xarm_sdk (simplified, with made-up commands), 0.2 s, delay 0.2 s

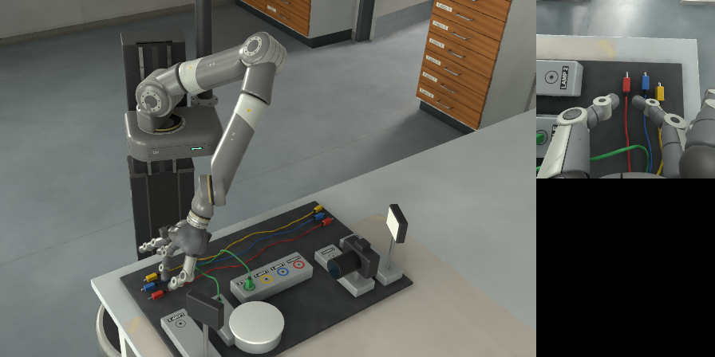R 541 -44 59, 20 -46 -86, -94 -34 -3, 21, tips 0 -23 176, 30 125 157, 0 21 178, -30 124 158. Base. Camera 1839 -154 1285, -79 23 -57, 25 97 4
arm.set_servo_cartesian([541.4, -44.4, 58.7, -177.9, -30.1, -71.3])
arm.set_gripper_position(118)
arm.move_thumb(0.0, -23.2, 175.9)
arm.move_index(30.3, 124.9, 156.8)
arm.move_middle(0.0, 21.2, 178.0)
arm.move_ring(-30.3, 123.9, 157.7)
base.move(0.0, 0.0, 0.0)

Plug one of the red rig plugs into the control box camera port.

arm.set_servo_cartesian([534.7, -54.0, 57.9, -180.5, -29.9, -69.9])
arm.set_gripper_position(123)
arm.move_thumb(0.0, -23.8, 176.1)
arm.move_index(30.3, 125.1, 156.2)
arm.move_middle(0.0, 21.5, 178.1)
arm.move_ring(-30.3, 124.7, 157.3)
